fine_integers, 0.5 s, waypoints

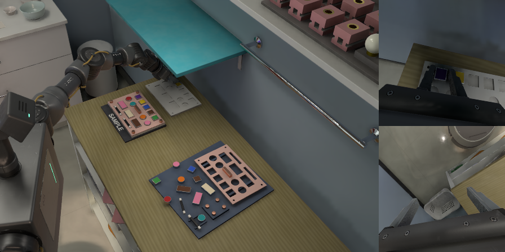R 416 -451 257, 0 0 -100, 0 100 0, 110. L 582 826 30, 61 26 -75, 39 -92 0, 32. Base. Camera 421 -803 1289, 10 71 -69, 99 -14 0
41650,-45067,25704,-8,-31414,1,11000,58159,82586,2973,-27579,-5533,-10372,3167,0,0,0

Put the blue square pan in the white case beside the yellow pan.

41654,-45096,25692,-8,-31416,-2,11000,58253,78061,5213,-27303,-6273,-10392,3567,4,0,-2
